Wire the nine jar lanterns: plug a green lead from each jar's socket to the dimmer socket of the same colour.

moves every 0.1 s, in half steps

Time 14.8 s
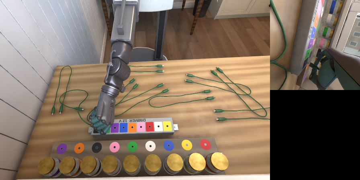C556 R454629297420546462543500410000t518537604i520558604m507532569r492528564l483531556e484596365

R497512500499500502500
R502508501
R507506504
R509506505t501510493i501489493
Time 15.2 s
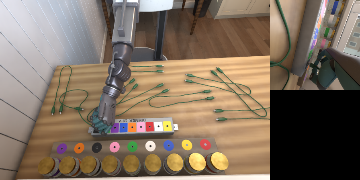C556 R455630298420545461543500410000t517537604i520558604m507532569r492528564l483531556e484598365

R509508505t502512492i501487492
R504508501t503514490i502486491
Rt503516489i503485490
R497506497t503518487i503483488
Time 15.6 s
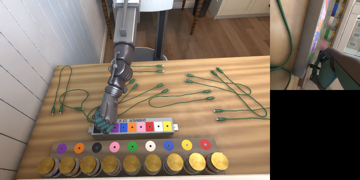C556 R456631298419545461543500410000t516537604i519557603m507532569r492528564l483531556e486599366

Rt504519486
hold
hold
R500510500t506525479i505478482r500501499
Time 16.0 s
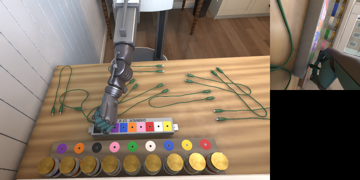C556 R456631298420545461543500410000t516537604i520557603m507532569r492528564l483531556e486599366

R500514500t506526477i505477480
R497516497t506528475i506476479
R493520496i506476478
R494520495
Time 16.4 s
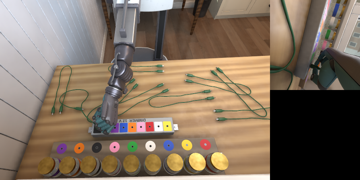C556 R456633299420545461543500410000t515537604i519557603m507532569r492529564l483531556e485601366

R497516497
Rt507527476i507475476
hold
hold
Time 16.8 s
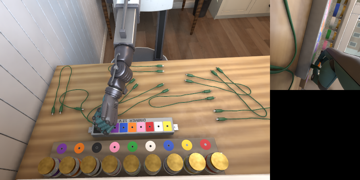C556 R456633299420545461543500410000t514538604i519558604m507532569r492529564l483531556e485601366

hold
hold
R498506496
R500500497
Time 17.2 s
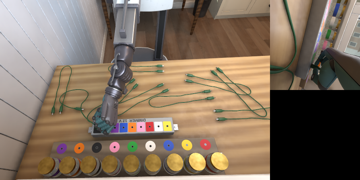C556 R456633299420546462543500410000t514538604i519558604m507532569r492529564l483531556e485601365

R500496497
R500494497
hold
hold
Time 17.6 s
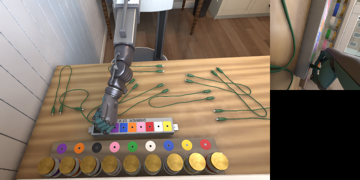C556 R456632298420545462543500410000t516538605i519557603m507532569r492529564l483531556e485600366

hold
hold
hold
R498500499t504524482i505479482
R497500497t502510494i502491495
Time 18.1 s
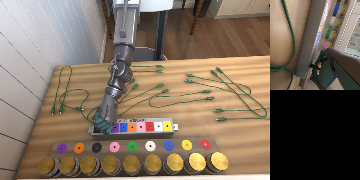C556 R456632298419545461543500410000t516537605i519557603m507532569r492529564l483531556e485600366

R498498499t500499500i500501500r500500501
R503498500r500500501
R510494503t500499500i499501500r500500499
R518492510t500499499i499501500r500500499
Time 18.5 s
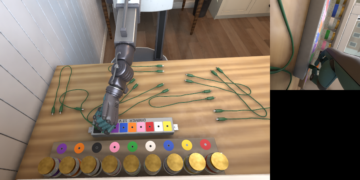C556 R457631299420545461543500410000t516536605i519558604m507532569r493529565l483531556e486599366

R521492512t500497499i499503500
R522492511t501494500i499506501m500501506r500500503l500500502
Rt501494500i499507502r499499506l500499506
Ri499505501m500502512r499501509l500499508
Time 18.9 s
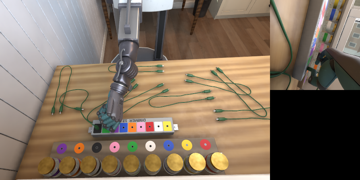C556 R461630301419545462543500410004t517530605i518564605m507533575r492528569l483531560e490598368

Rm500502507l499500506
Rm500502506l499501504
R500500500m499503505r500501503l500501503
Rm500501503r500501504l500502506
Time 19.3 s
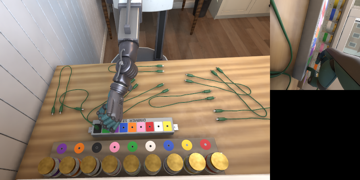C556 R461630301420545462543500410007t518529604i518566605m506536583r492530575l482531565e490598368

R506492502m500501503l500501506
R518474510m500501502
R516462516501502493500m500501502
R498462522504508480500m500500502
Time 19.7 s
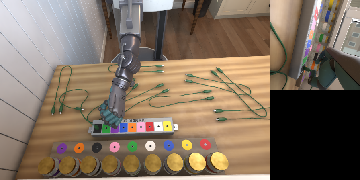C556 R464625303421548463542499409007t517529605i518566605m507536585r492531578l482532570e492593370

R479476522506512468500m500500502
R465490523507512464500
R458500522505512463500
R455504522505514463500
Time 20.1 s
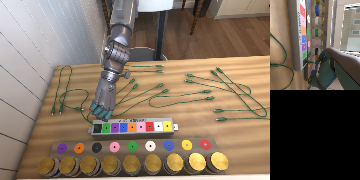C556 R457623309433569471533493406007t517529605i518566605m507536587r492531578l482532570e484585372

R455506522505514463500
R455506520505514463500
R455508520506514461500
R455508520506514461500
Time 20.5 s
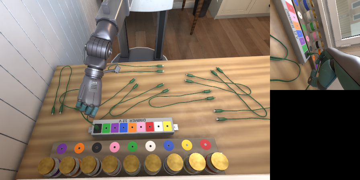C556 R449626314452585480520489403007t517529605i518566605m507536587r492531578l482532570e472581374

R455508520505514463500
R455508520507514464500
R456510521507512464500
R456510521506512461500
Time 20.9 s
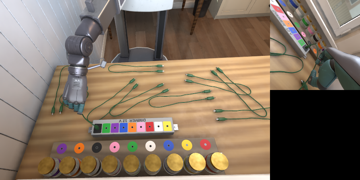C556 R440628319475596487508489401007t517529605i518566605m507536587r492531578l482532570e458579375

R456512521505514463500
R455512520507514464500
R455512520508514462500
R458512519505514463500
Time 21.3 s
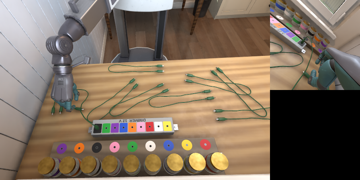C556 R432630323501600493496493400007t517529605i518566605m507536587r492531578l482532570e442580376

R458514519505514463500
R458516519507512464500
R462520518506510468500
R469522516504508477500
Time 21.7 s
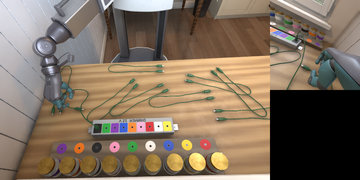C556 R425634327525597495486498401007t517529605i518566605m507536587r492531578l482532570e428583378

R478518510503506487500
R489510504
R497504500501500498500
hold
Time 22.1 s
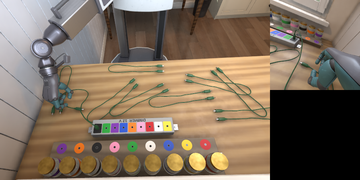C556 R423636329529596495485500401007t517529605i518566605m507536587r492531578l482532570e424585379

hold
hold
R511506493
R520512488500498500500
R524518486500496500500
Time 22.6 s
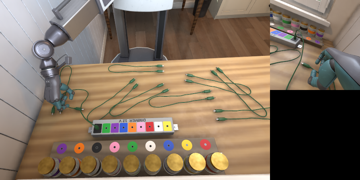C556 R425637327529596496485500401007t517529605i518566605m507536587r492531578l482532570e425587378

R523522485
R519526487500498500500
R516528490
R511526493
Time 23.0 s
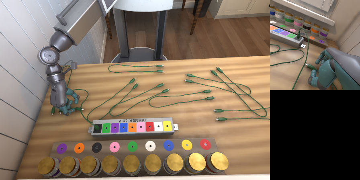C556 R429642325529596496487500401007t517529605i518566605m507536587r492531578l482532570e428591375

R505520497
R501516498
R500512500
R500508500
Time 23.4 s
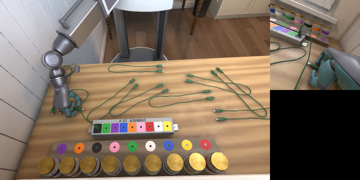C556 R430646325529596496487500401007t517529605i518566605m507536587r492531578l482532570e429594375

hold
hold
Rt500504500i500497500
Rt500505500i501496500
Ri501496500
